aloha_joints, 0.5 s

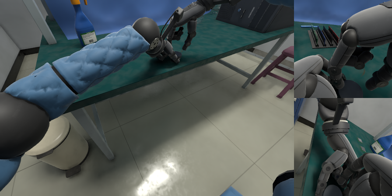R joints -17 115 58 89 131 -69 -43, 651 -358 56, 4 -1 -100, 48 87 1, 22, tips 17 20 124, 26 72 125, 6 44 75, -13 40 66. L joints 118 -23 -77 54 60 -51 92, 653 -346 12, -17 -71 -68, -98 14 10, 20, tips 17 -21 124, 25 -69 125, 6 -45 63, -14 -43 56. Torso joints 8. Camera 313 -40 243, 60 -33 -73, -48 -88 0
[2.057, -0.404, -1.350, 0.937, 1.054, -0.893, 1.611, 0.20, 0.017, -0.021, 0.124, 0.025, -0.069, 0.125, 0.006, -0.045, 0.063, -0.014, -0.043, 0.056, -0.292, 2.012, 1.005, 1.562, 2.281, -1.212, -0.755, 0.23, 0.017, 0.020, 0.124, 0.026, 0.072, 0.125, 0.006, 0.044, 0.075, -0.013, 0.040, 0.066, 0.008]

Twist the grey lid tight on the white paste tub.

[2.055, -0.405, -1.352, 0.937, 1.051, -0.891, 1.612, 0.04, 0.024, -0.058, 0.110, 0.023, -0.032, 0.108, 0.006, -0.045, 0.063, -0.014, -0.043, 0.056, -0.414, 2.031, 1.087, 1.475, 2.416, -1.327, -1.276, 0.22, 0.017, 0.020, 0.123, 0.026, 0.072, 0.125, 0.006, 0.043, 0.075, -0.013, 0.040, 0.067, 0.007]
